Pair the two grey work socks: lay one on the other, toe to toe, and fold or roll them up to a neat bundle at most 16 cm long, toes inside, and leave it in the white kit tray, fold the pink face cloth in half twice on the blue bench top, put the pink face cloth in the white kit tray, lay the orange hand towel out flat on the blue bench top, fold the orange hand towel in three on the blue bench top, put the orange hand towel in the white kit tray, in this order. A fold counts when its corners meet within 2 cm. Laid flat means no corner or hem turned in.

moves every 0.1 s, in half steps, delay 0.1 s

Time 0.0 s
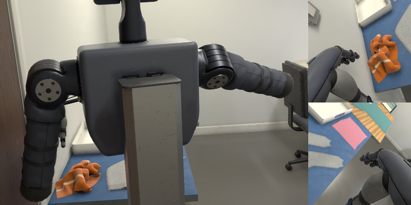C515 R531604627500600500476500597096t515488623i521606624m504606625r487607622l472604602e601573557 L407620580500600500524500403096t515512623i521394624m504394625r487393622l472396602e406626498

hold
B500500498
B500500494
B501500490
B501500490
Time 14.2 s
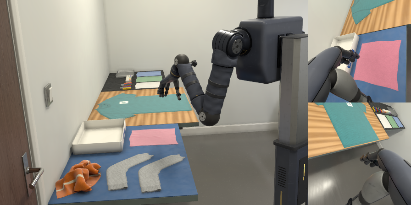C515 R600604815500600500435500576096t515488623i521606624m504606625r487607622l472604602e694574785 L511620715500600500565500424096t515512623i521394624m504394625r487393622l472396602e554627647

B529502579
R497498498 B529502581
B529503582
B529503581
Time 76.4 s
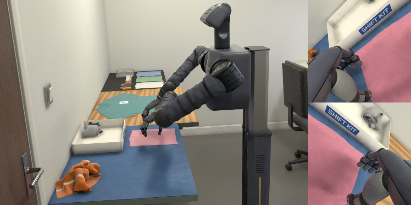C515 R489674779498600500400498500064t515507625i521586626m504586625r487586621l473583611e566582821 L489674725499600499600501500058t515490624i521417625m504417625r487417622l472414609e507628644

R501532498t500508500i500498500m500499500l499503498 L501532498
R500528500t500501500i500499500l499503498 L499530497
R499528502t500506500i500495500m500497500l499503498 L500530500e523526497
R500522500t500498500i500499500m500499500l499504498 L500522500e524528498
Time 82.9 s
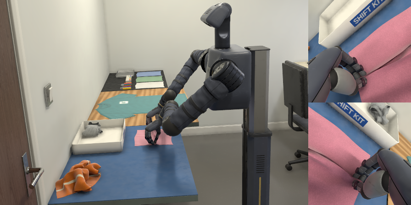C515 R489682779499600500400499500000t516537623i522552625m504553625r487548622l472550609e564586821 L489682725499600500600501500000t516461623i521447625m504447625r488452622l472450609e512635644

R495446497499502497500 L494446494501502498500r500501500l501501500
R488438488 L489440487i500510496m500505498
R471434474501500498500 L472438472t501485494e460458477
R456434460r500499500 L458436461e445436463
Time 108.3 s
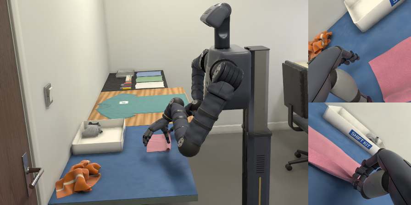C515 R510680754459591499409459498000t516538623i522552625m504553625r487547622l472550609e564598819 L494672692499600500600501502096t515511623i521398625m504395625r488395622l472396603e528649616

L500500500
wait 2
Rt500507498i499498499m500502500r500506501l499505501
Rt499494500i499510500m500511500r500513501l498516501
Rt499486501i499518500m500516500r500522500l500522500
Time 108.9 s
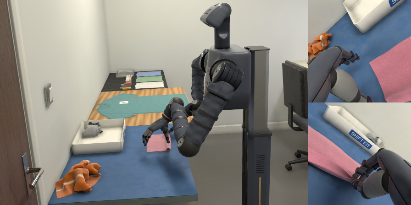C515 R510680754459591499409459498001t516538623i521553625m504554625r487550622l472552610e564598819 L494671692499600500600501502096t515511623i521398625m504395625r488395622l472396603e528649616

Rt499483501i500517500m500514500r500516500l501518499
Rt500488501i500512500m500509501r501508499
Ri500504500r500506499l501504499
hold
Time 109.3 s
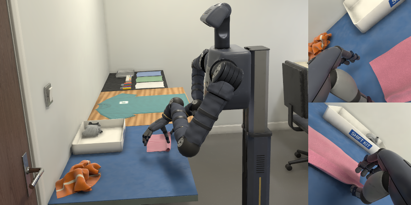C515 R510680754459591499409459498033t515523624i521571625m504570625r488568622l472573609e564598819 L494672692499600500600501502096t515511623i521398625m504395625r488395622l472396603e528649616

hold
Rr500501500
hold
hold
R498484499500500496500t500492500i500509500m500509500r500509500l500507500 L498488492501508503500t500488501i500506500m500509500r500508500l500506503
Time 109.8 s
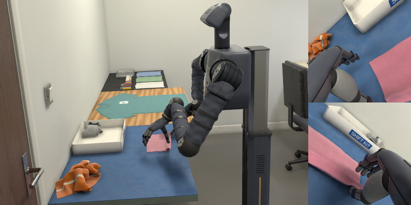C515 R510680754459591499409459498035t515522624i521571625m504571625r487572621l473574609e564598819 L494672692499600500600501502096t515511623i521398625m504395625r488395622l472396603e528649616

R496468500500500493500t500486500i500515500m500516500r500514500l500515500 L494478483500518504500t500484501i500510500m500512500r500512500l500509505e484484465
R489458498502494489500m500514500r500514500 L490470473501526505500i500511500m500512500r500512500e479476448
R483454493504486486500 L489466468501532505500t500496500i500509499m500511500r500511500l500506503e484472437
R478458490505478484500r500503500 L489470468501532505500t500496500i500504500m500505500r500505500l501507503
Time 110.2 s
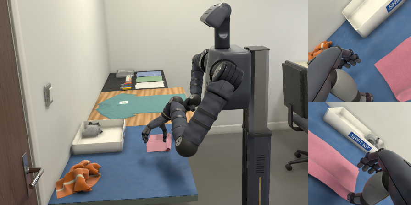C515 R508672753467594499406467493062t515509624i521586625m504586626r487586621l472588609e566590821 L492665687495600501598505483071t515495624i521410626m504409625r488408622l472405607e524644606

R474468489505470484500 L489476471502532504500i500504500m500505500r500505500l500502501
R473474491504466486500 L490478473501532503500t500493500i500501500m500499500l500504501
R473478491504466486500 L491482476501530503500t500499500i500502500m500502500
R472480488504466486500 L491484476502528504500t500494500i500503500m500502500
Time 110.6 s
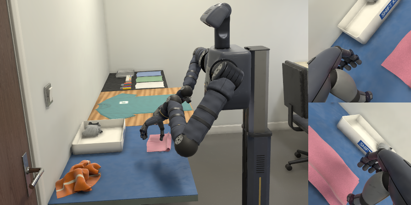C515 R503666751479598496407479469064t515508624i521586625m504586626r487587621l472589609e568582821 L490661681493600503591508460063t515491625i521413625m504412625r488413622l472411609e524638593

R475480488504466489500 L492484474502526504500t500502500i500501500m500502500
R479482485504466489500 L493486477502524501500
R480484483504466489500 L492486479502524501500
R482488483505464491500 L492488479502522501500
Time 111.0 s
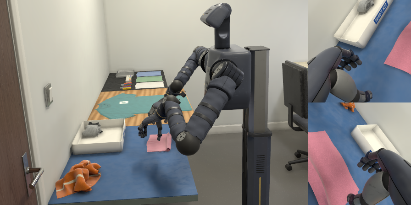C515 R498662747489599495417488445064t515508624i521586625m504586626r487587621l472589609e566582821 L488657676492599506582510444063t515492625i521414625m504414625r488413622l472411609e525631582

R485490482504464493500 L492490479502520501500
R490492478504464493500 L493492480501518503500
R494494478503462495500 L495494481502518501500e506468466
R497498477503462495500 L494494483502516501500
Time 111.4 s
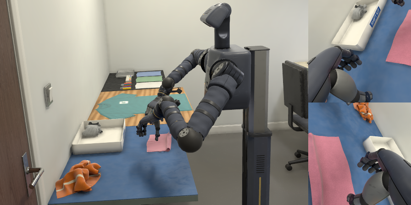C515 R495660743495600496435494424064t515508624i521586625m504586626r487587621l472589609e562586821 L486655672492599508573512432064t515493625i521414625m504414625r488413622l472411609e526625574

R497500477504462498500 L493494484502514501500
R498500476504462498500 L493496484502512501500
R498498476504464498500 L493496484502512501500
R498500476504464498500 L493496484502512501500
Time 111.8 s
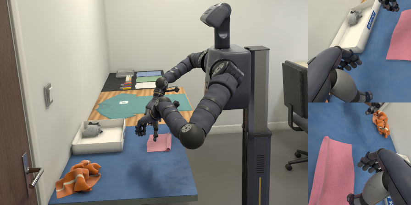C515 R495660738498600498459497409064t515508624i521586625m504586626r487587621l472589609e555592819 L485654669491599510565513425064t515493625i521414625m504414625r488413622l472411609e528620569

R497500477504466498500 L495496485502512501500
R498500483504472498500 L495498488502510501500
R499500486503478499500 L496498491500508500500
R500500493501488498500 L499498495500504500500
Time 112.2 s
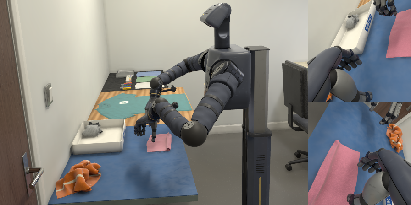C515 R495660734500600500480500402064t515508624i521586625m504586626r487587621l472589609e548598816 L484654666492599511559514420064t515493625i521414625m504414625r488413622l472411609e529616566

hold
hold
hold
R502518492499496502500
R503538483499492502500
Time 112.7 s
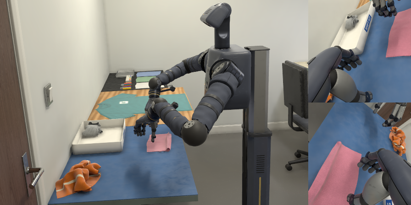C515 R494660734500600500482500402064t515508624i521586625m504586626r487587621l472589609e547599816 L484654666492599511559514420064t515493625i521414625m504414625r488413622l472411609e529616566

R503556479497488501500
R504564477497486501500e478532482
R505558480499490502500
R503544488500494500500
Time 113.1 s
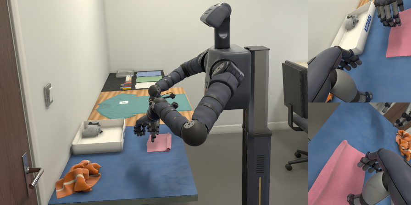C515 R495673729500600499491499400064t515508624i521586625m504586626r487587621l472589609e543606812 L484654666492599511559514420064t515493625i521414625m504414625r488413622l472411609e529616566

R501536494500496500500
R502532497
R501530498
R500526500
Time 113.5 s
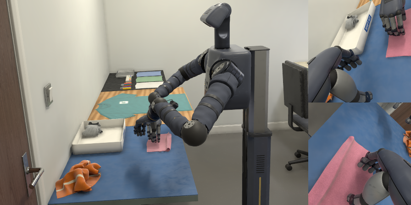C515 R496681727500600499493499400064t515508624i521586625m504586626r487587621l472589609e542609810 L484654666492599511559514420064t515493625i521414625m504414625r488413622l472411609e529616566

R500516500
hold
hold
hold
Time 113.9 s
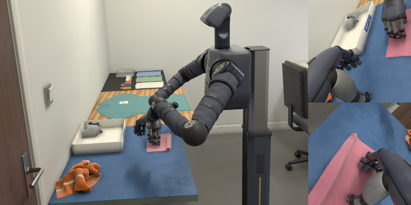C515 R496683727499600499493499400064t515507624i521586625m504586625r487587621l472589609e542610810 L484654666492599511559514420064t515493625i521414625m504414625r488413622l472411609e529616566

hold
hold
R502504501t500500501
hold
hold
Rm501501500
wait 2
Rt500506500i500491500m500491500r500491500l500490500
Rt500509499i500487500m499488500r500488500l500487500
Ri500488500m499488500r500488500l500488500
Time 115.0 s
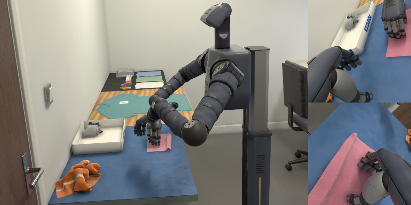C515 R496683727499600499493499400059t515508625i521582625m505583625r487583621l473583609e542610810 L484654666492599511559514420064t515493625i521414625m504414625r488413622l472411609e529616566

Rt500510500i500488500m500488500r500488500l500489500
R500504500t500511500i500495500m500493500r500495500l500494500
Rt500511500i500495500m500495500r500495500l500495500
Rt501511500i500497500m500496500r500496500
